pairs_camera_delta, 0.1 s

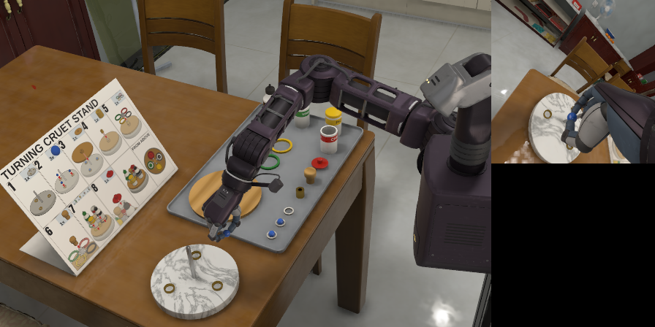R -43 153 1315, 5 73 68, -73 49 -48, 5, tips 15 26 90, 15 51 91, 6 37 56, -8 35 50, -18 34 45. Base. Camera 1901, -9 -76 -65

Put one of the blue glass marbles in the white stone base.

position x=-28 y=+29 z=-32 rotation rx=-0.1 ry=-3.4 rz=-2.2 grip=-4 thumb thumb_x=+0 thumb_y=+3 thumb_z=-1 index index_x=+0 index_y=-2 index_z=-1 middle middle_x=+0 middle_y=+0 middle_z=+0 ring ring_x=+0 ring_y=+0 ring_z=+0 little little_x=+0 little_y=+0 little_z=+0 | base forward=+0 left=+0 turn_left=+0.0
